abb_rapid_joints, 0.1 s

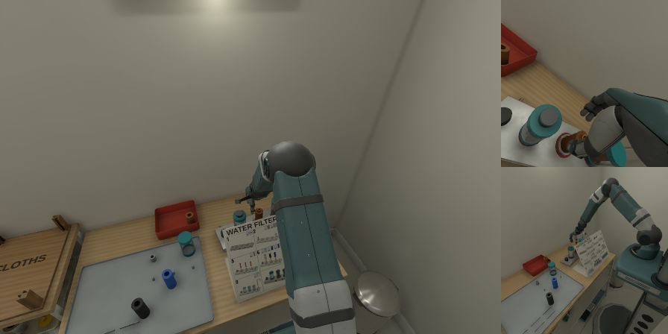R joints 8 47 99 -1 0, 662 -72 175, -5 1 -100, 99 -14 -5, 50, tips 15 14 124, 21 79 125, 4 79 125. Torso joints 756. Base. Camera 21 145 940, 74 -25 -62, -32 -95 0
MoveAbsJ [8.2,47.2,99.1,-0.6,0.0], vmax, fine, tool0;
g_MoveTo 49.8;
Set_thumb [15.2,14.2,124.3];
Set_index [21.3,79.1,125.2];
Set_middle [3.8,79.1,125.2];
Set_torso [756.4];
Set_base [0.0,0.0,0.0];

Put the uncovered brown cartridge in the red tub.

MoveAbsJ [11.3,51.6,95.8,-1.5,0.1], vmax, fine, tool0;
Set_thumb [14.9,14.1,124.0];
Set_index [21.2,79.7,125.2];
Set_middle [3.9,79.2,125.2];
